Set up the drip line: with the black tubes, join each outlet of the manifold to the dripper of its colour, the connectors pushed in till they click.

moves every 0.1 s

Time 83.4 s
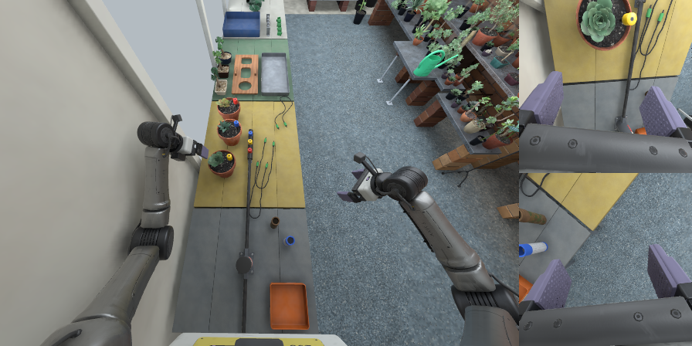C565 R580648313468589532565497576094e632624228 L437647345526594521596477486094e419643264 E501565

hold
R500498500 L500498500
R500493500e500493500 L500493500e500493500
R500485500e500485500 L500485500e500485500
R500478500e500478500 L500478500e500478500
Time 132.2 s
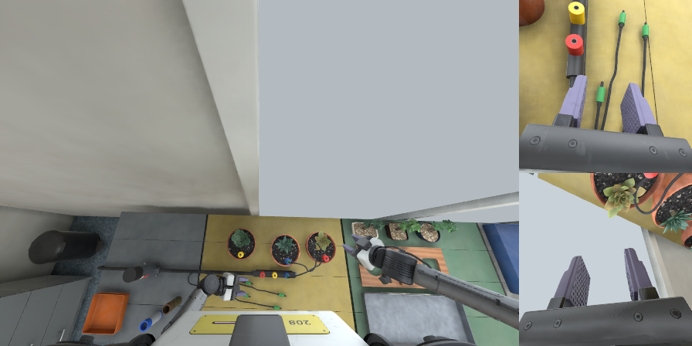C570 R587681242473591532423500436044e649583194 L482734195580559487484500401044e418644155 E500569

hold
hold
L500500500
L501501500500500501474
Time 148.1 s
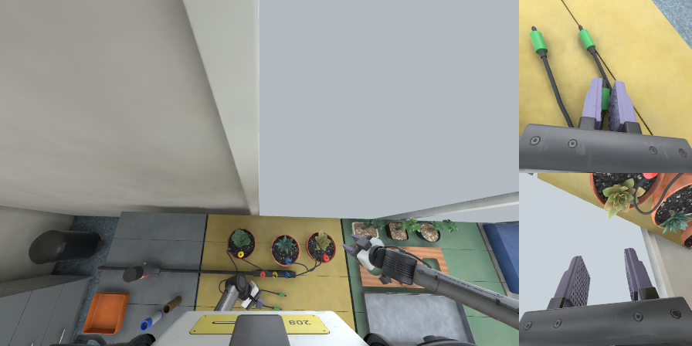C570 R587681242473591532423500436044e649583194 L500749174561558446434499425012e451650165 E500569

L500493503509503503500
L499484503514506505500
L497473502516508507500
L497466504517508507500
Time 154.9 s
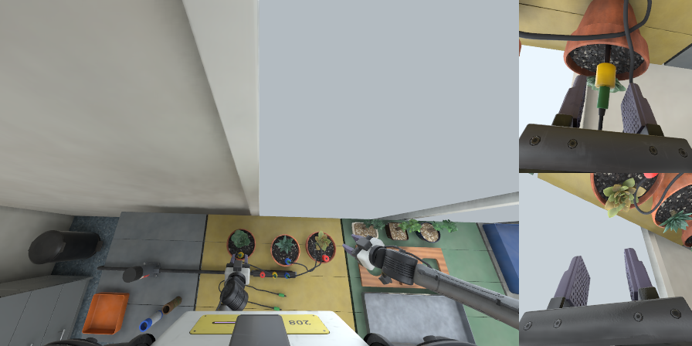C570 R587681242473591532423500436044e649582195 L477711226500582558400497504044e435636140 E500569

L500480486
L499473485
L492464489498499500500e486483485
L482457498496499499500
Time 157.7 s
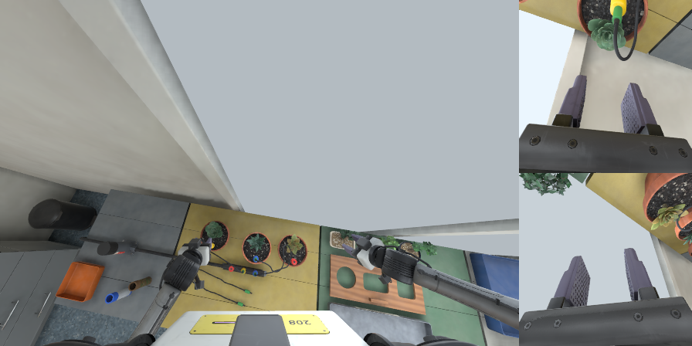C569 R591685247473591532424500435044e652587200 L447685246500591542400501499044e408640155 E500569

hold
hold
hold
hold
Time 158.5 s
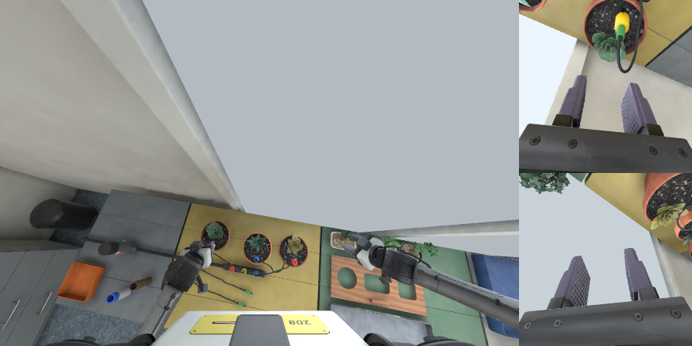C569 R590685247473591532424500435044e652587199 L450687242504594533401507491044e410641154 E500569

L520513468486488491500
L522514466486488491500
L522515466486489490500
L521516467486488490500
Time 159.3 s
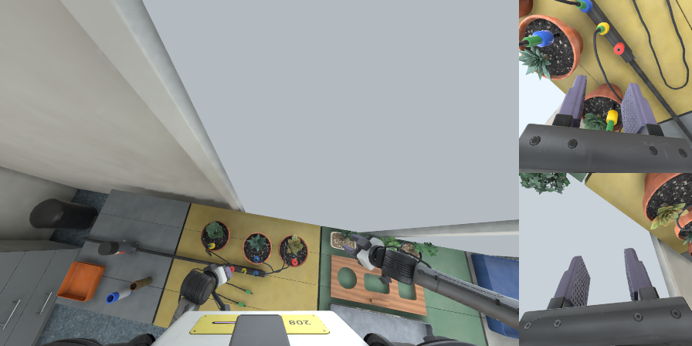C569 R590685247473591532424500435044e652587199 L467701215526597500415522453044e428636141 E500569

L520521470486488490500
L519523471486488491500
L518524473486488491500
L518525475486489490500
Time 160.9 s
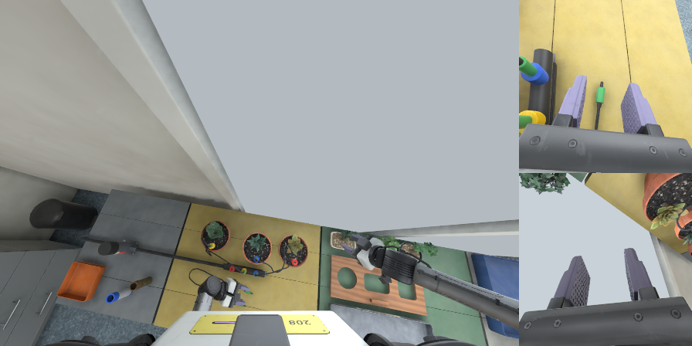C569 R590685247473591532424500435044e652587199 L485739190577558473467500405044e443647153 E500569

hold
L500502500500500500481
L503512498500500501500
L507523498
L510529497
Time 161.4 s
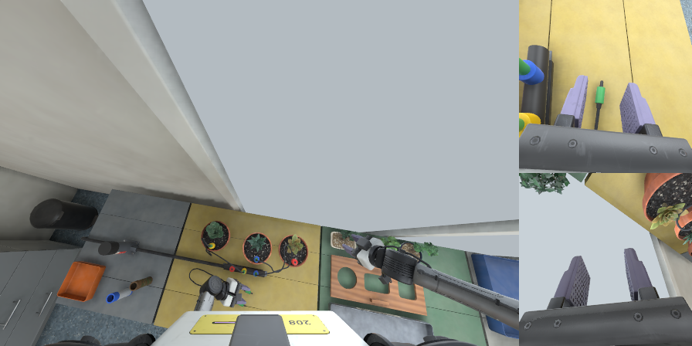C569 R590685247473591532424500435044e652587199 L487744189576559473467500406037e445649156 E500569

L508529498500501500500
L504522498500501501500
L501513500
L500505500
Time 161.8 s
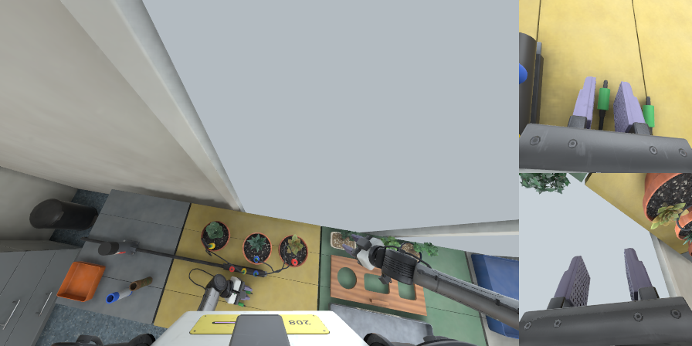C569 R590685247473591532424500435044e652587199 L489753189576559473467500406025e447653164 E500569

hold
L500500500
hold
L500500499500500500475
hold
L500500500
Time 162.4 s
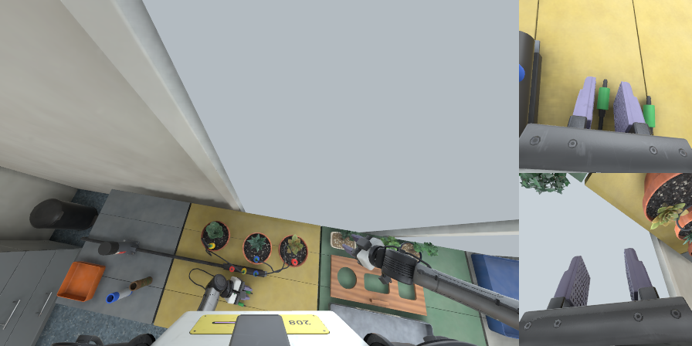C569 R590685247473591532424500435044e652587199 L489753188576559473467500406025e447653164 E500569

hold
hold
hold
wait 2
L500499500501501500500
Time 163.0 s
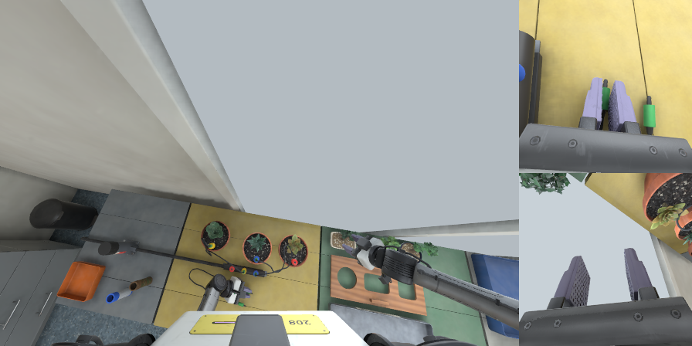C569 R590685247473591532424500435044e652587199 L489753189576559473467500406012e447653164 E500569

L500495499504503501500
L499489499508507502500
L498484498512510503500
L497481499514512504500
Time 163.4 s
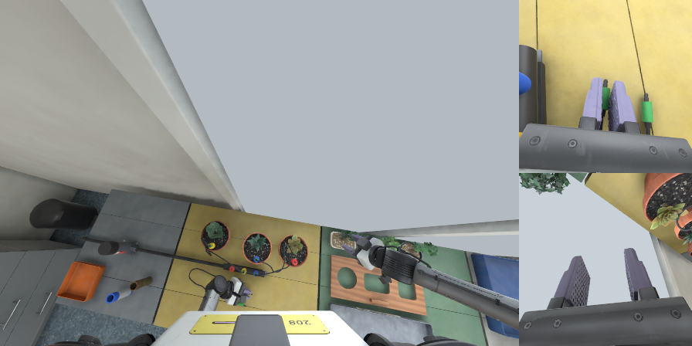C569 R590685247473591532424500435044e652587199 L489749188572564473458508409012e445650159 E500569

L497480498515513504500
L497479499515513504500
L497479501515513504500
L496479501515513504500
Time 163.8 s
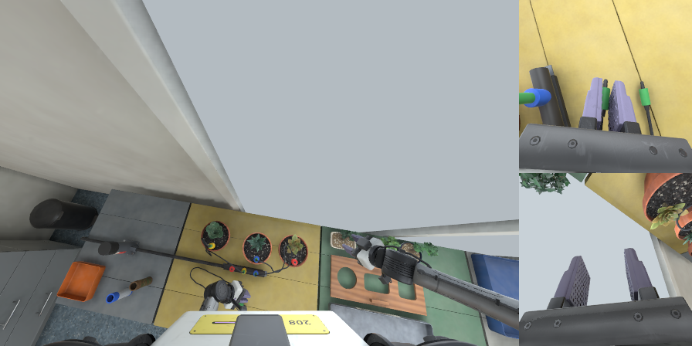C569 R590685247473591532424500435044e652587199 L487741188562574475441523422012e442644149 E500569

L496480502515513503500
L495480502515513503500
L495480504516513504500
L494480505516512504500
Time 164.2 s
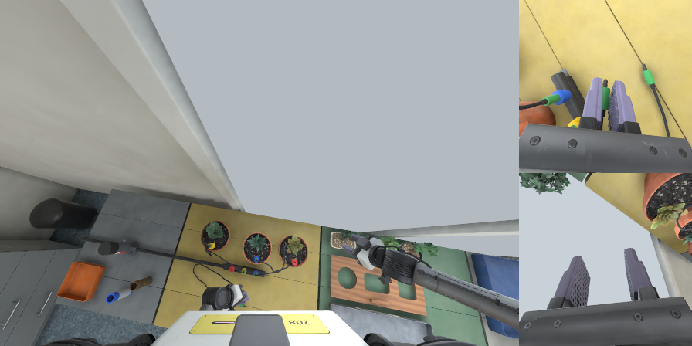C569 R590685247473591532424500435044e652587199 L485732189554582481427535441012e437639142 E500569

L494480506515513504500
L493481507515513504500
L492481508515513504500
L491482508515513504500
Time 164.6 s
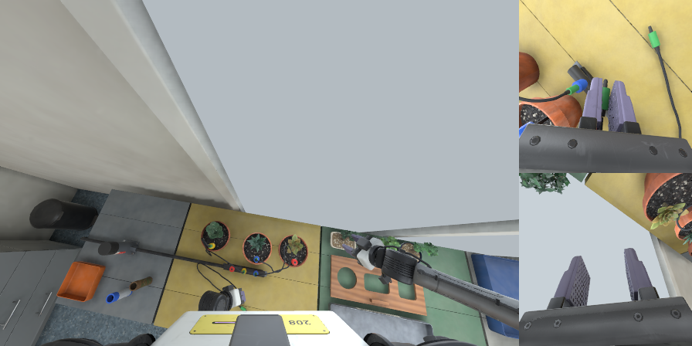C569 R590685247473591532424500435044e652587199 L482724192546588491416540464012e432634138 E500569

L490483511515513504500
L490485512515513504500
L488487514516513504500
L487489515516513504500
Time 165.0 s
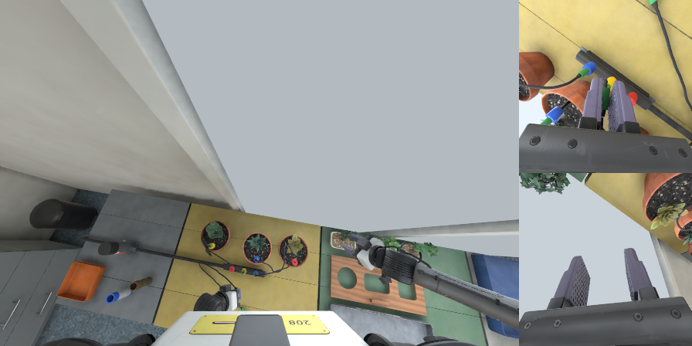C569 R590685247473591532424500435044e652587199 L478718197540592502409540490012e425631136 E500569

L487492517515512504500
L486496519515512504500
L486501519515513504500
L487505518516513504500
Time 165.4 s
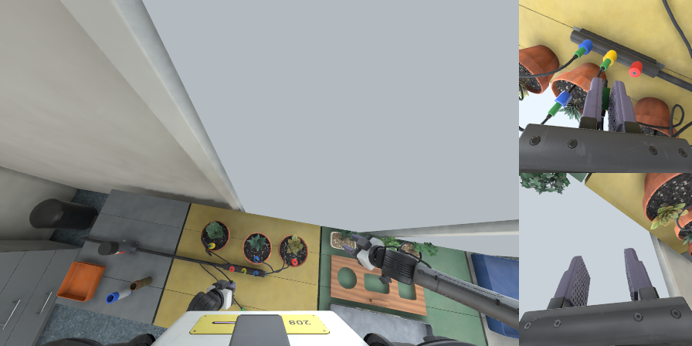C569 R590685247473591532424500435044e652587199 L472716204536592516407534515012e417630139 E500569

L488510516516513504500
L490513515515513504500
L491516513515513504500
L493518511515513504500
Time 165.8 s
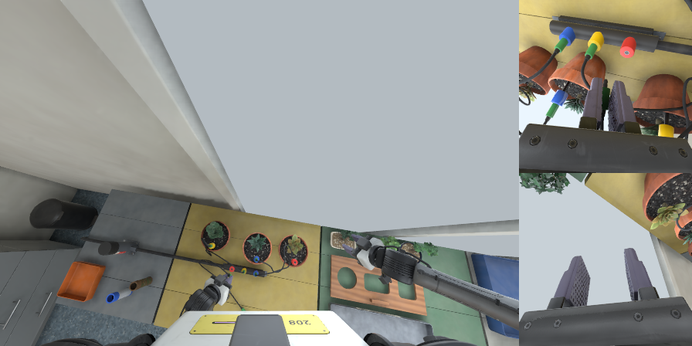C569 R590685247473591532424500435044e652587199 L468721210535589529411523539012e411633144 E500569

L495520507515513504500
L497520506515513504500
L498520504515513504500
L499520504514512504500
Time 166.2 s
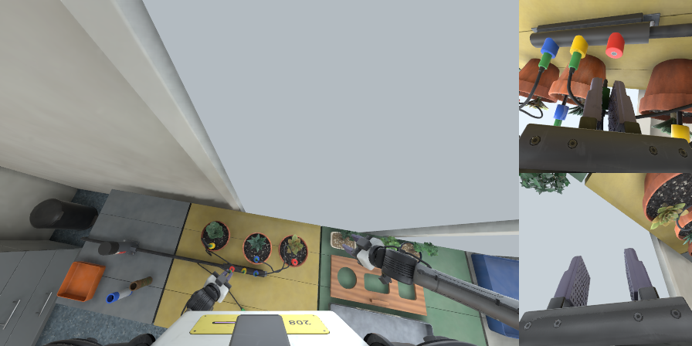C569 R590685247473591532424500435044e652587199 L466729213537583541419507559012e410636148 E500569

L500517502509507503500
L500512501504503501500
L500506499
hold
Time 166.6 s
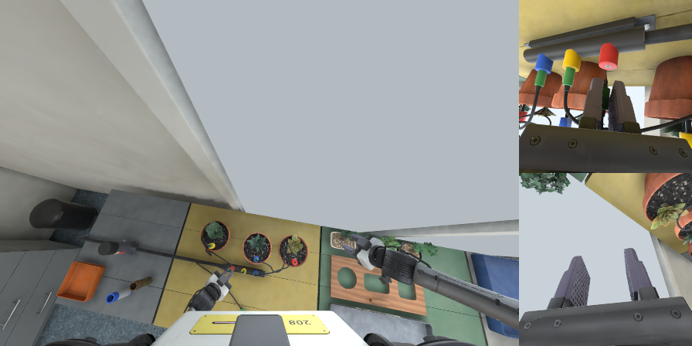C569 R590685247473591532424500435044e652587199 L466735214538580546424500565012e412638150 E500569

hold
L500500500
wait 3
L499500501
hold
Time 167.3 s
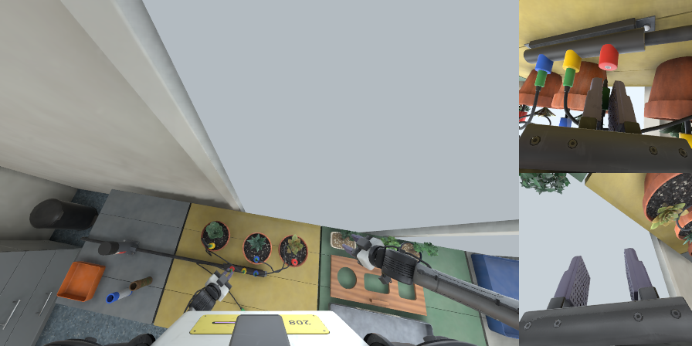C569 R590685247473591532424500435044e652587199 L466735214538581545423500564012e412638150 E500569

hold
hold
L500504499
L500508499
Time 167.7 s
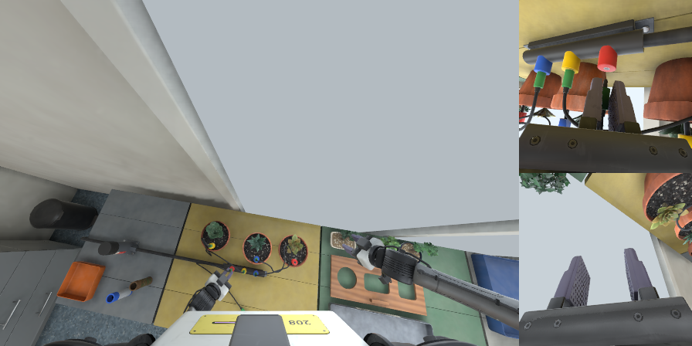C569 R590685247473591532424500435044e652587199 L466735214538581545423500564012e412638150 E500569

L501510499
L501509500
L500508500
L499507500
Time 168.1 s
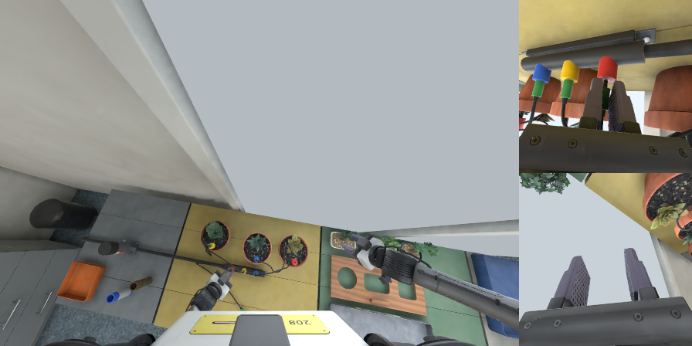C569 R590685247473591532424500435044e652587199 L466739214538580546423500564012e414640151 E500569

hold
hold
hold
L500504499499500501500
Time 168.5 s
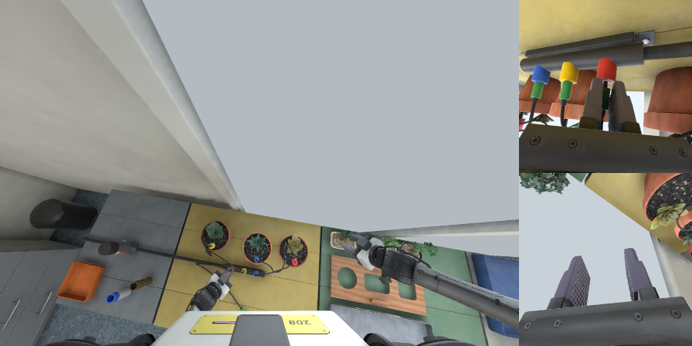C569 R590685247473591532424500435044e652587199 L466740214538580546423500564012e414641152 E500569

L499507498499500502500
L499509498
L499511498498500502500
L498512497497500502500
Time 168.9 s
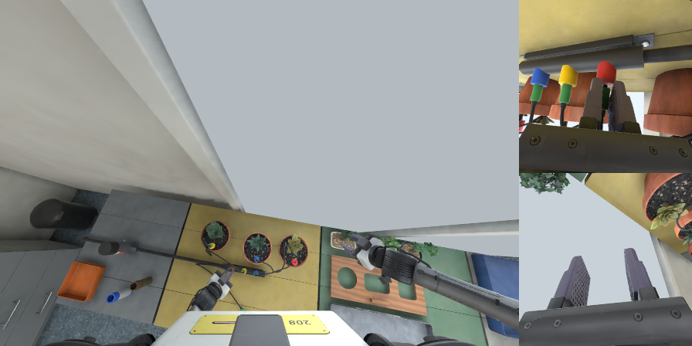C569 R590685247473591532424500435044e652587199 L466741213538580546423499564012e415641152 E500569

L498514497
L498516497496500503500
L497517496
L498514496
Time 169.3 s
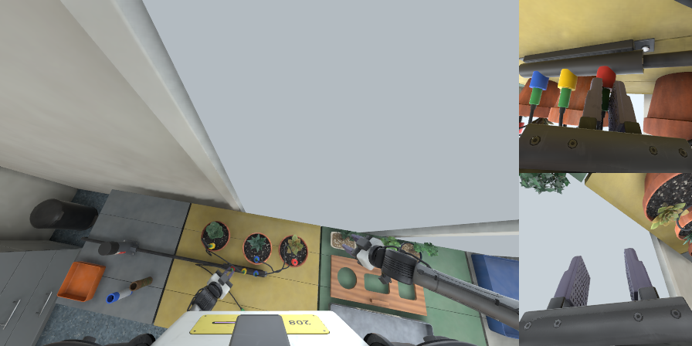C569 R590685247473591532424500435044e652587199 L466742213538580546423500564012e415642153 E500569

hold
L498508497497500503500
L499504498498500502500
L500501499
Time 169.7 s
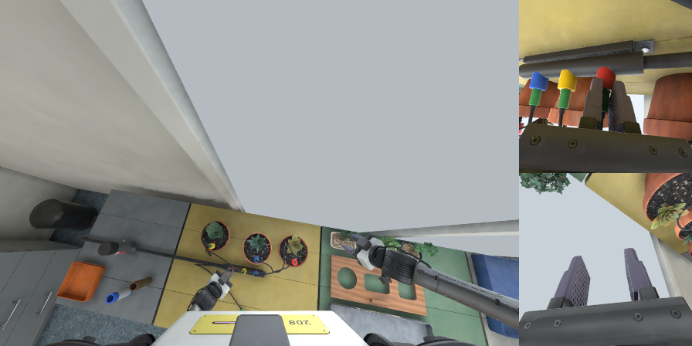C569 R590685247473591532424500435044e652587199 L466742213538580546423500564012e415642153 E500569

L500499499499500501500
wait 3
L500499499500500500532
hold
hold
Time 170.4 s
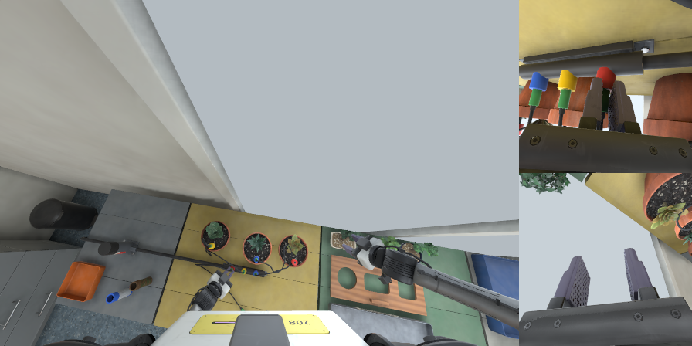C569 R590685247473591532424500435044e652587199 L466743213538581545423500564012e415642153 E500569

hold
hold
hold
hold
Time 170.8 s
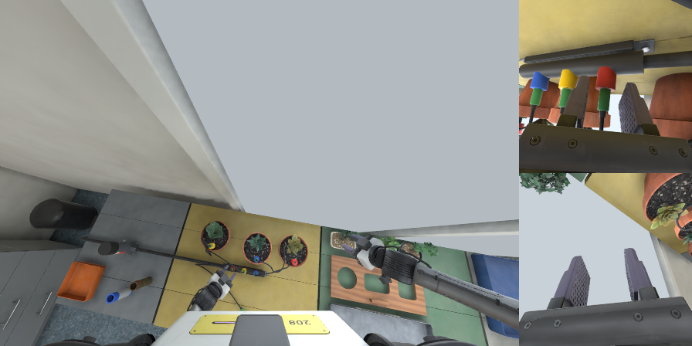C569 R590685247473591532424500435044e652587199 L466742213538581545423500564043e415642153 E500569

hold
L499497499
L496491496
L492483491
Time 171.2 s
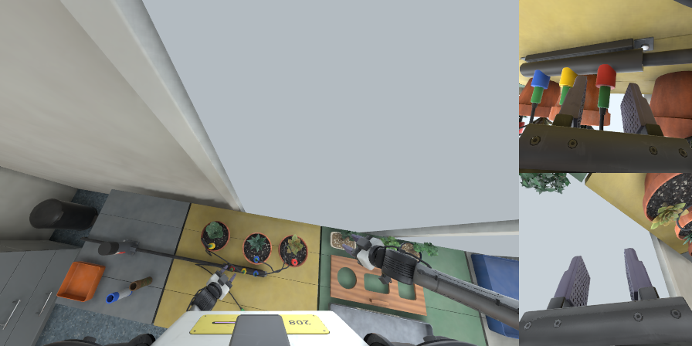C569 R590685247473591532424500435044e652587199 L465741213538581545423500564044e414640152 E500569

L490477488
L491476487497498500500
L493480489490493500500
L496484491485490500500
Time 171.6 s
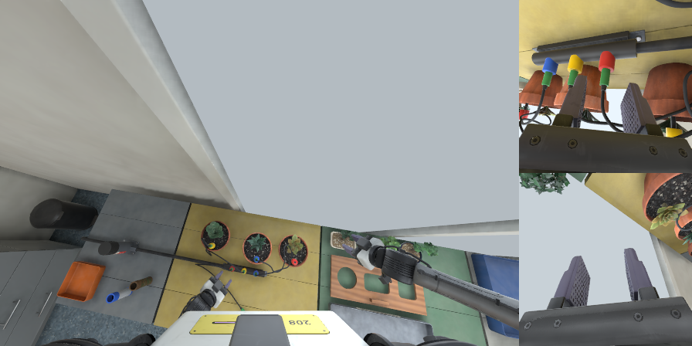C569 R590685247473591532424500435044e652587199 L462731208536584542421503561044e409633145 E500569

L499486490484489499500
L501488488484489499500
L502488486483489500500
L504489486483489500500
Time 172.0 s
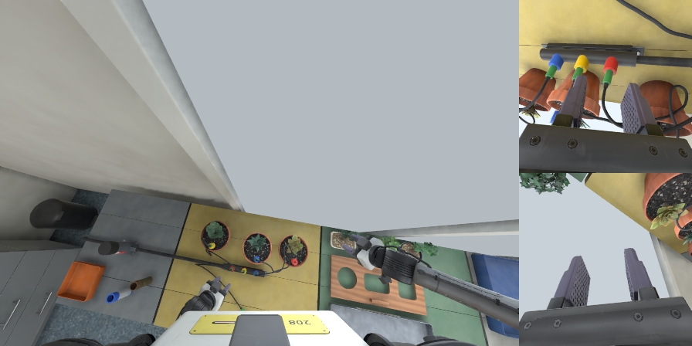C569 R590685247473591532424500435044e652587199 L462726203531591526412517545044e409630142 E500569

L505490485483489500500
L506491484483489500500
L507492484483489499500
L508493484483489499500
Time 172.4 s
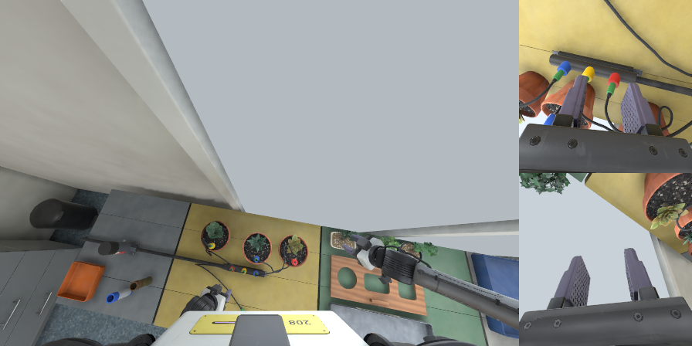C569 R590685247473591532424500435044e652587199 L464722196529595508407526525044e413629139 E500569

L508494484483489500500
L509495483484489500500
L510495483484489500500
L510496483483489500500
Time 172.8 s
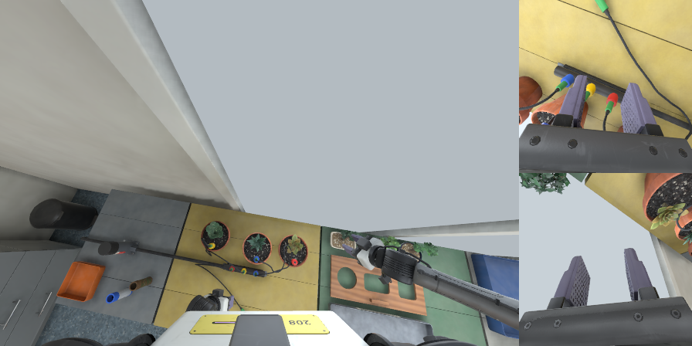C569 R590685247473591532424500435044e652587199 L468720189529595490405530503044e419629137 E500569

L510497484483489499500
L511498484483489499500
L511498483483489500500
L512499484483489500500
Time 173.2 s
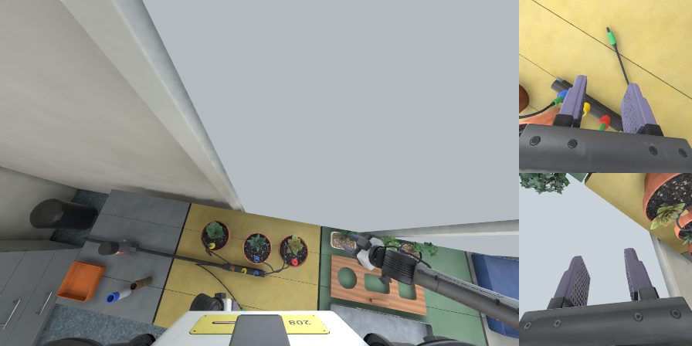C569 R590685247473591532424500435044e652587199 L472718183533590472406529481044e425630136 E500569

L511500484484489500500e519503499
L511501484484489499500e519504500
L512502484483489499500
L511504485483490500500
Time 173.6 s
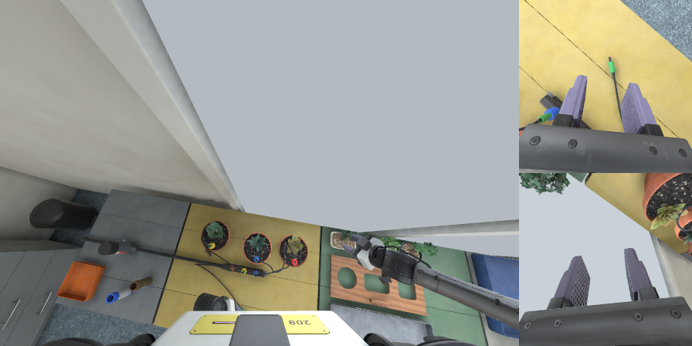C569 R590685247473591532424500435044e652587199 L477719176540581458411522460044e433632136 E500569

L511506486483490500500
L510508487483489499500
L508509490483489499500
L506509494484489500500
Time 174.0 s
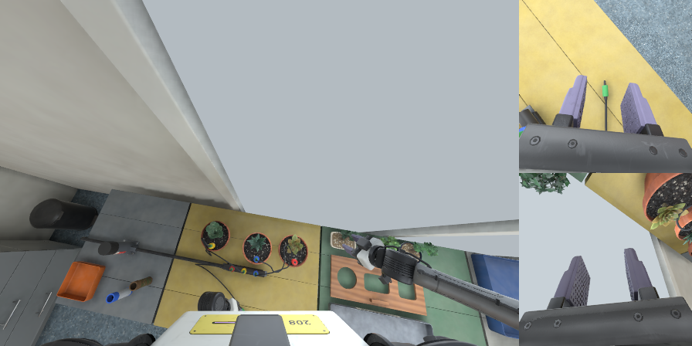C569 R590685247473591532424500435044e652587199 L481722171548569446419511442044e439635138 E500569

L504508497484489500500
L502505498487491500500
L500502499493496500500
hold
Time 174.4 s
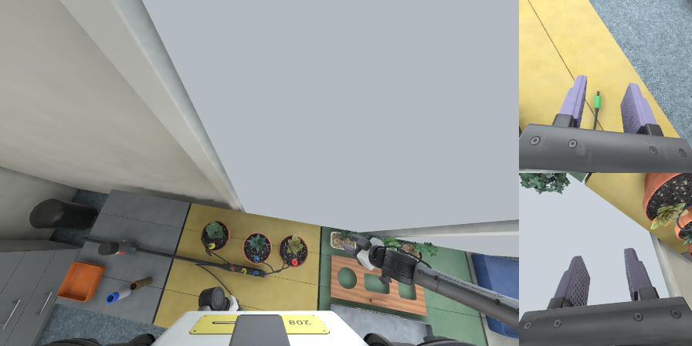C569 R590685247473591532424500435044e652587199 L482724170555559441426500432044e442638142 E500569

hold
L497514503500499500481
L495529505500498500500
L496537505500497500500
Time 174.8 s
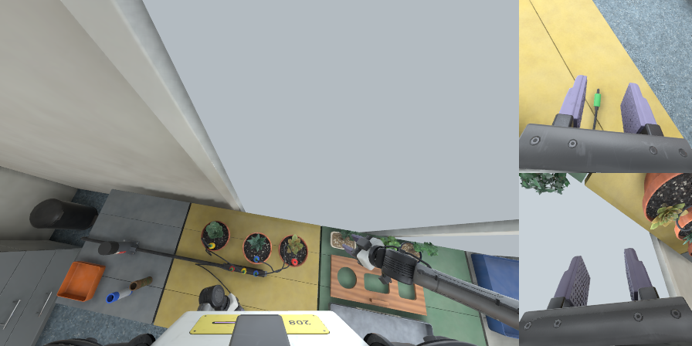C569 R590685247473591532424500435044e652587199 L481730171556559441427500431044e442641145 E500569

L499536502500497500500
L502533497
L505531495
L507530493501500501500
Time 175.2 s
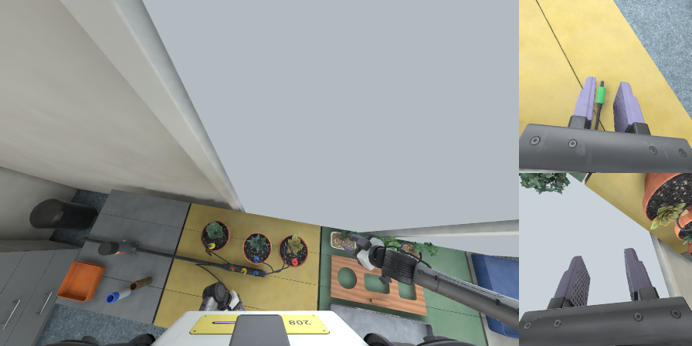C569 R590685247473591532424500435044e652587199 L482744170557558442429500429025e444648154 E500569

L507528494
L504521496
L501513499
hold
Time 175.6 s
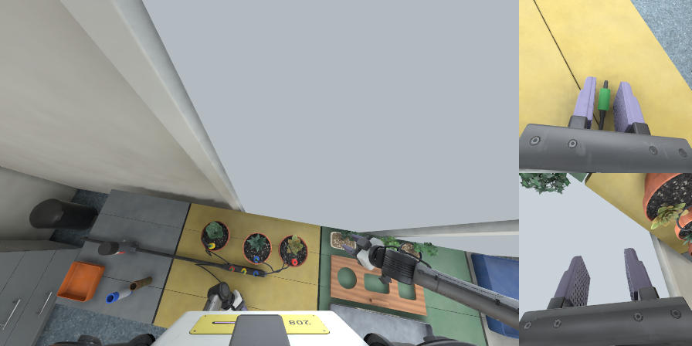C569 R590685247473591532424500435044e652587199 L484753168557559443429500429025e446652161 E500569

hold
hold
L499500500500500500475
hold
hold
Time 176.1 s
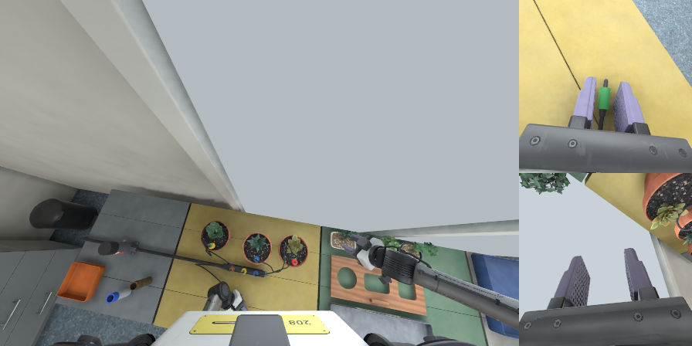C569 R590685247473591532424500435044e652587199 L483753168557559443429500429025e446652162 E500569

hold
hold
hold
L500498500501501500500
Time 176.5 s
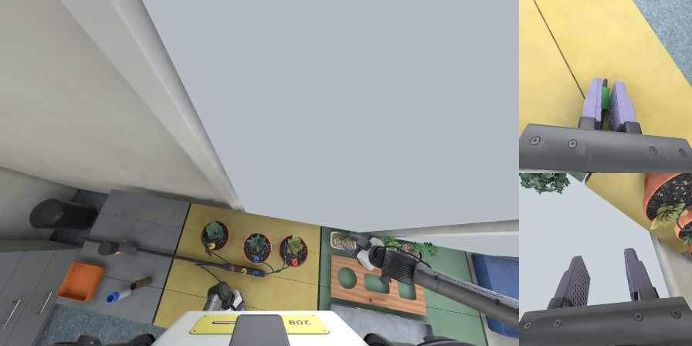C569 R590685247473591532424500435044e652587199 L483753168557559443429500429012e446652162 E500569

L500489500507504501500
L500477501513508502500
L501465501517510503500
L503459505517510503500
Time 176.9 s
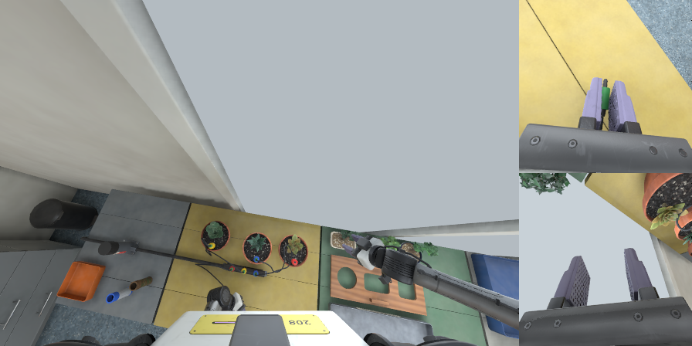C569 R590685247473591532424500435044e652587199 L483745169550569448423508437012e444645150 E500569

L506456507517510503500
L507456509517510503500
L510456510518510503500e501472471
L513458513518510502500e504474475
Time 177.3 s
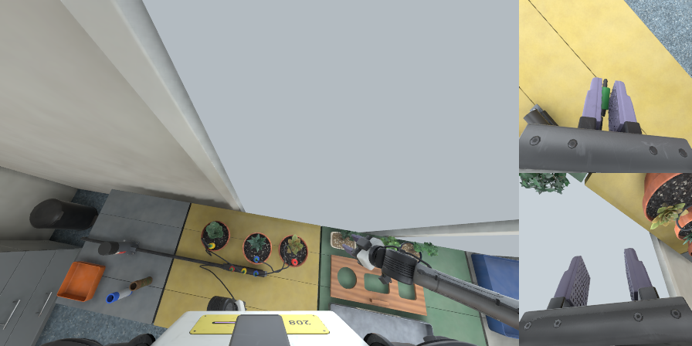C569 R590685247473591532424500435044e652587199 L486727172539583460414518452012e442633136 E500569

L516459515517510502500e505477480
L518461518517510503500
L521463520518510503500
L523466522518510503500
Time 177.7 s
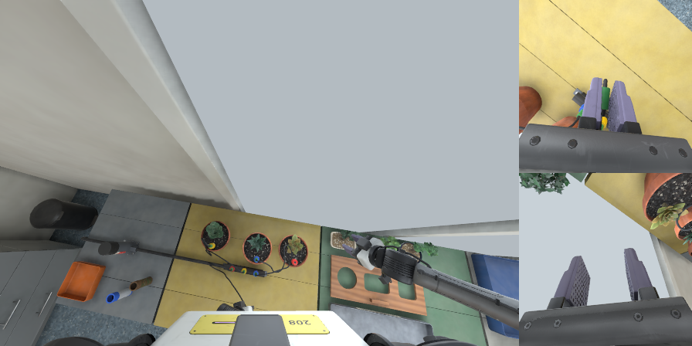C569 R590685247473591532424500435044e652587199 L493710179532592477408524471012e445625129 E500569

L525469525517510503500e505497498
L528472528517510503500e493511508
L530475529518510503500e492519514
L531479529518510503500e504516513
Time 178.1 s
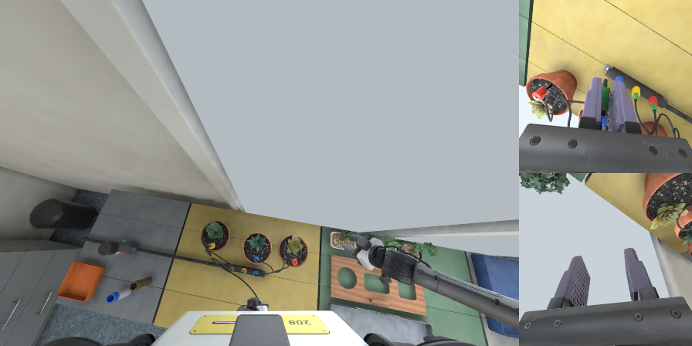C569 R590685247473591532424500435044e652587199 L504698190525597497404525491012e445627131 E500569

L533483530517510503500
L535486532517510503500
L535491533518510503500
L536496533518510503500
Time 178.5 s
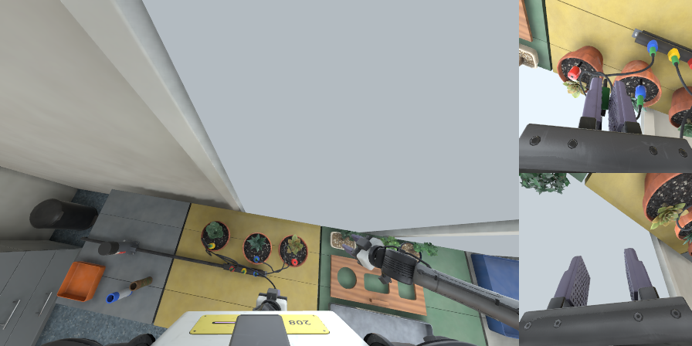C569 R590685247473591532424500435044e652587199 L518693203522596518403520510012e453633137 E500569

L536501533518510502500
L536506532517510502500e512527532
L533514530517510503500e504531539
L530522529517510503500e504528539
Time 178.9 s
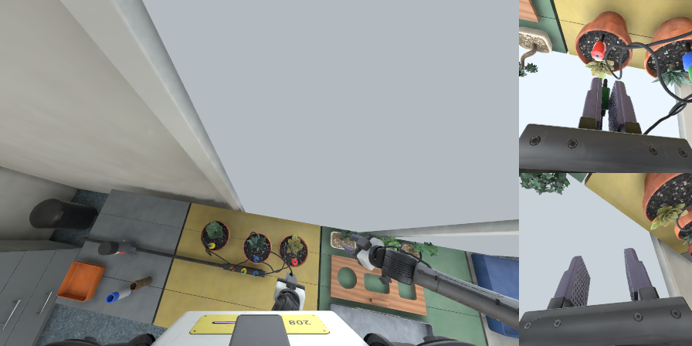C569 R590685247473591532424500435044e652587199 L533695217521590538405511528012e459643149 E500569

L523531522517511503500
L515537514516510502500
L507530507510506501500
L502518502
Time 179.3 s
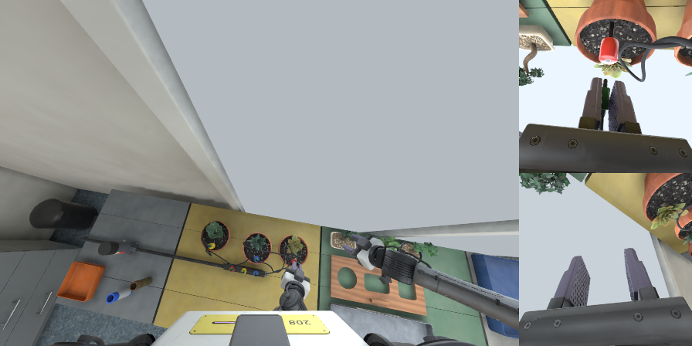C569 R590685247473591532424500435044e652587199 L540708224524581554409500541012e460650160 E500569

L500508499500501500500
L499503499
L499500500500500500500
L500500500
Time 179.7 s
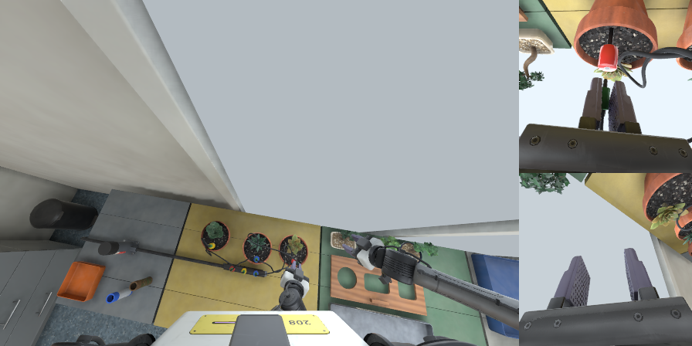C569 R590685247473591532424500435044e652587199 L540709224525581553409500542012e460650161 E500569

hold
hold
hold
hold
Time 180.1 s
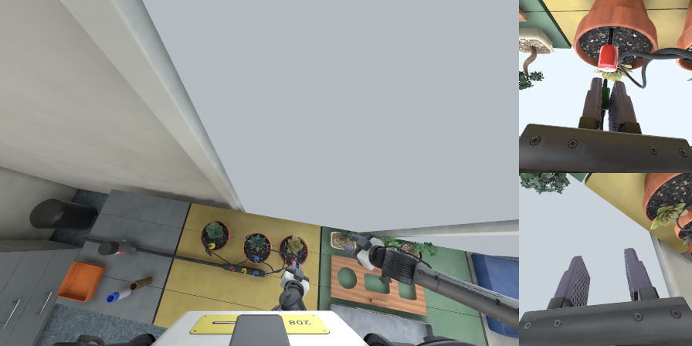C569 R590685247473591532424500435044e652587199 L540710224525581553409500542012e460650161 E500569

hold
hold
L499503500
L499507500500500501500
